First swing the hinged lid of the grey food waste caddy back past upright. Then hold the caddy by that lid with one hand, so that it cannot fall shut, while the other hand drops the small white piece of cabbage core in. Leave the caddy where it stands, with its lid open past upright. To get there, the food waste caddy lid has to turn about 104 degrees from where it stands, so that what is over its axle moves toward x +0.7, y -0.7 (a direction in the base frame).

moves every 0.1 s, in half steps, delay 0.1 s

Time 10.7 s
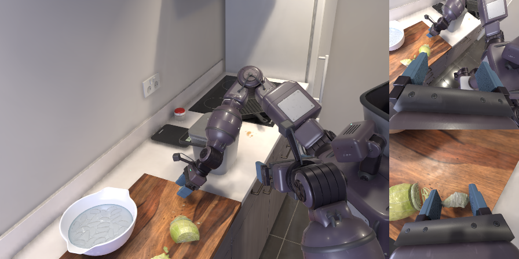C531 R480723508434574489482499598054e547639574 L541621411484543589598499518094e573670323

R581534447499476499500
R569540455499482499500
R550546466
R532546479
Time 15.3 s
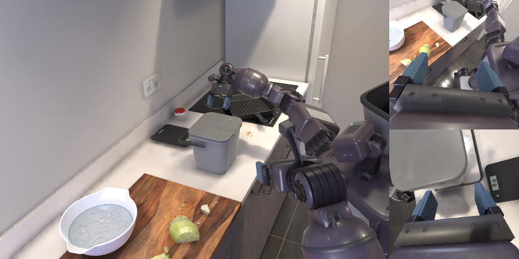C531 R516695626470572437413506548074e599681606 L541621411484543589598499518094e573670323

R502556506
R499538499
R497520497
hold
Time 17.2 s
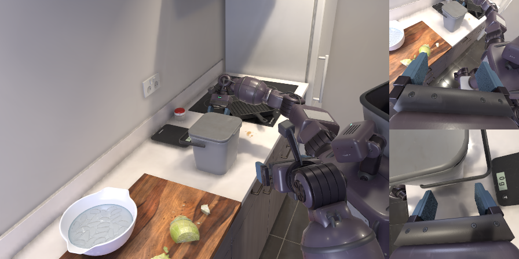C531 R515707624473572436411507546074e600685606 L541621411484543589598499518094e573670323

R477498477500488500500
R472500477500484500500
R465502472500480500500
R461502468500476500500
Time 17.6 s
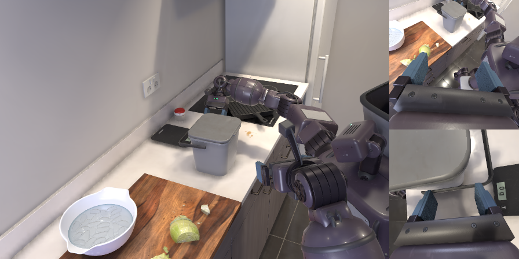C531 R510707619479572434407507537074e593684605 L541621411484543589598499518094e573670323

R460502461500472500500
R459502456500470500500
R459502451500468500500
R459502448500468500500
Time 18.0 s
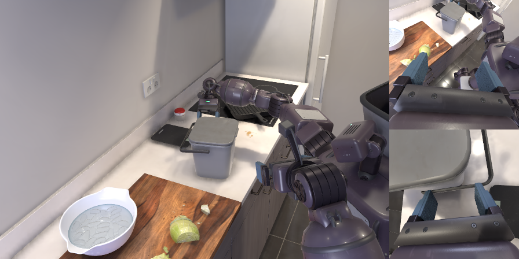C531 R503707612491571431402507521074e584682604 L541621411484543589598499518094e573670323

R462502445500468500500e449462484
R465502445500468500500e450456483
R469500444501468499500e450470483
R472500442500468500500e456484483
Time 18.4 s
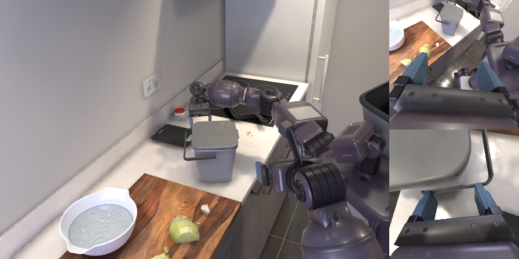C531 R495707601507571430400507497074e573676601 L541621411484543589598499518094e573670323

R477500438501468501500e461474483
R480500438501468501500e461474483
R483502438500470500500e465488485
R487502442500472500500
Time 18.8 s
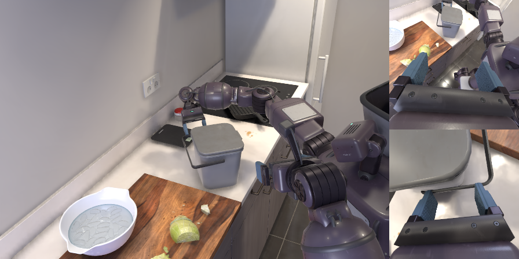C531 R491707589522572434404507475074e564671597 L541621411484543589598499518094e573670323

R493502450500474500500e478500490
R495502459500480500500e482494492
R496502469500486500500
R498502480500490500500
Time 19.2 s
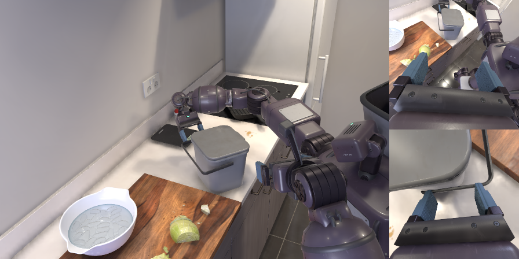C531 R489707578534572439410507457074e559671595 L541621411484543589598499518094e573670323

R499502501
R496502517
R494502527
R494500527e489500494
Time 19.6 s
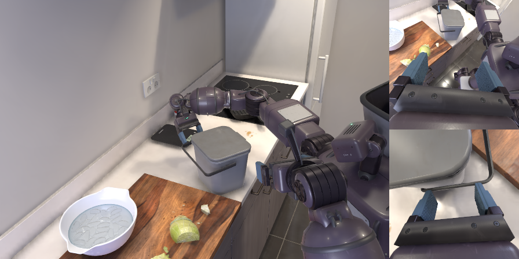C531 R488707577537572441412507453074e557672594 L541621411484543589598499518094e573670323

R496500517e489500496
Re496496498
hold
hold
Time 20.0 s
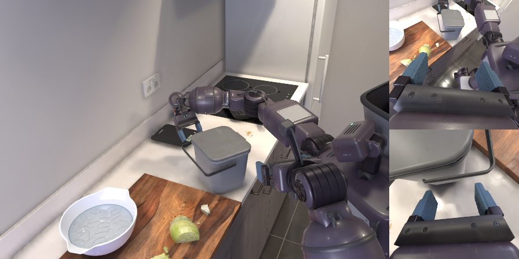C531 R487707581537571441412507453074e556673593 L541621411484543589598499518094e573670323

R494512508500500506500 L491506511500502506500
R485530519501504513500e499498499 L478512527498504510500
R472554535504508523500 L460522549495504518500
R469566549505510533500 L448530565493506525500
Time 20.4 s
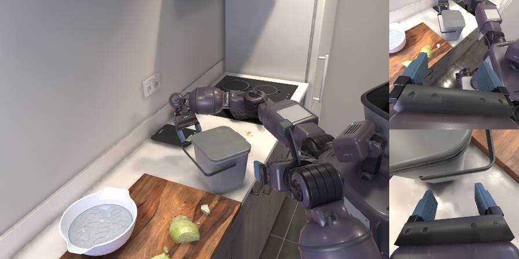C531 R486710582533573440411503454074e555673593 L539622413484543589599503517094e572670324

R476570564506512543500 L444540582494508532500
R484566573507514547460 L440546593492508534500
R495544563506514543460 L451544583494506529500
R501522547504512534460e540466512 L463536564496504522500
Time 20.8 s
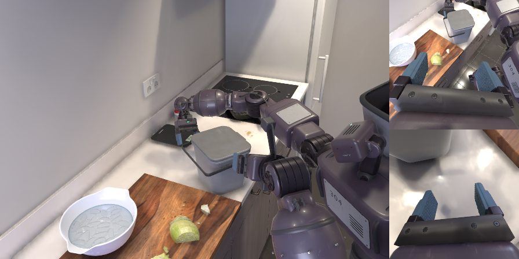C531 R481724594507581441410480461074e560674595 L528630429479544587597524511094e562672334

R506508534504508529460e533468511 L473532554497504518500
R508506530504508526472e536484514 L476532551496504517500
R510504529503508524500e547498517 L477534552496502517500
R513498526503508524500e553506520 L480532550496502517500
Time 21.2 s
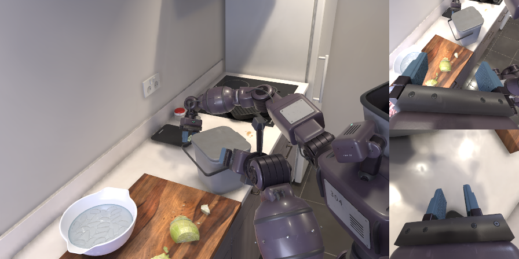C531 R482727603483581444415460468032e570670599 L520638443476544587592539506094e555675343

R517492522503508524500e557516522 L484532546498504515500
R516490524503508524500 L481534548496504514460
R521482527504510531500 L480548565495504518460
R529468527505512539500 L482558582494504527460
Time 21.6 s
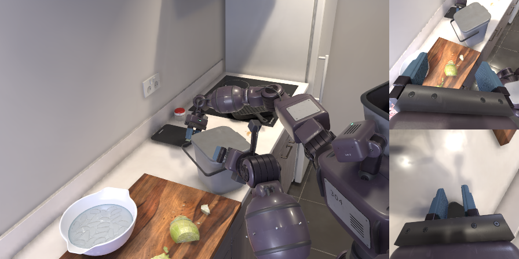C531 R485726608468578446420447471030e579672602 L517644451473543586588548503094e552678347

R541454525506514546500 L490572594494506529500
R541440520505516551500 L494578599492506531460
R548432509505516551500 L498586598491508532460
R555426499506514549500 L508586597492508534465
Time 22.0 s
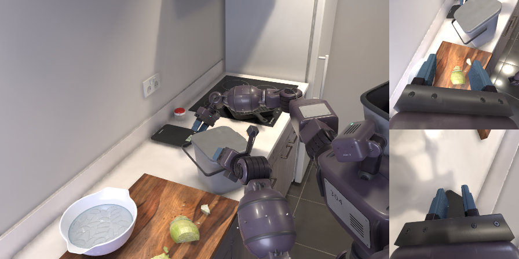C531 R492717612441566454437426475030e601679606 L514658470469542585577564497057e547683358

R575434479504510534500 L518588593494508535500
R596454458e616538477 L524588591494508535500
R606468439e612544470 L527588588492508536500
R604472427e604540464 L531590587491506535500
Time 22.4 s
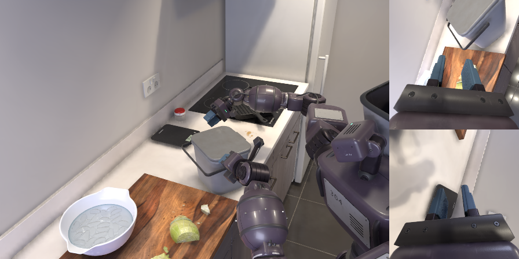C531 R507704609423550461455414477030e626686604 L517675489464538585559580489027e544691370

R597474417e596534461 L534584587491506535500
R591476406e585544457 L533582583492508534500
R580478400e574542456 L527570572494508532500
R571482400e561546457 L523558562494506527500
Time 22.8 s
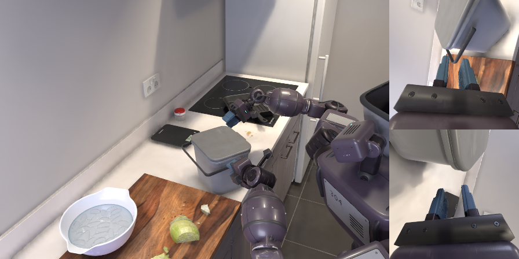C531 R527698593423550461455414477030e646693596 L523693507459534585536591480022e543701385

R560486407e546540462 L515542548496504520500
R546488419e537522470 L509528535496502514500
R534494435e530504479 L506518519
R523496450e516512485
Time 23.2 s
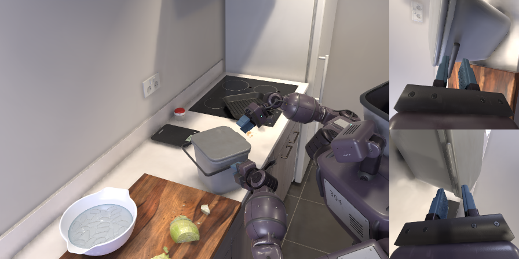C531 R541694573423550461455414477030e659700587 L527703518457531585520595476022e544708395

R512498471e503520492 L500502500500500500500
hold
hold
L500498500
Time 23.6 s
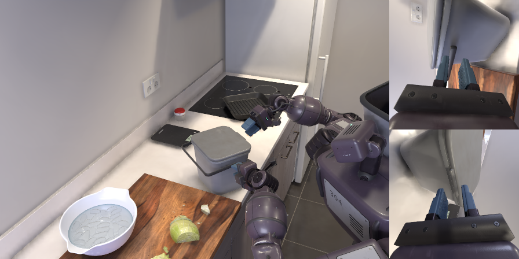C531 R543693568423550461455414477030e659702586 L527704519457531585520595476022e544708395

hold
hold
R496502496 L494502505
R494502490 L491502511
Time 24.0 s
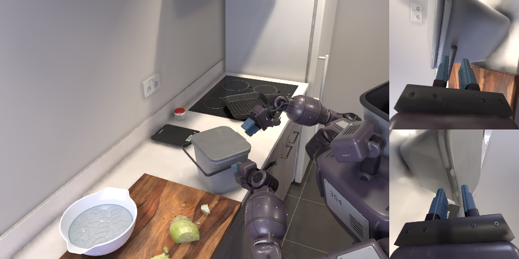C531 R543693568423550460455414477030e659702586 L527704519457531585520595476022e544708395

R485506484 L484504522500502500500
R481510482 L483508529
R480512483499498501500 L481510530
R482512486 L486508526
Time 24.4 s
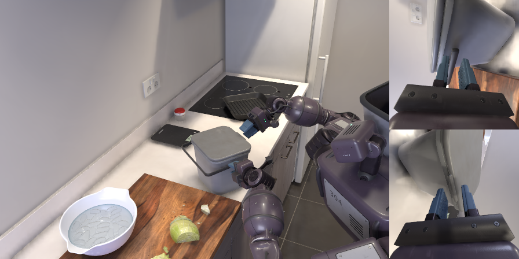C531 R540695565423550460455414477030e657702587 L525705523458531585520595476022e544707398

R486508491 L490504516
R492506494 L494504511
hold
hold
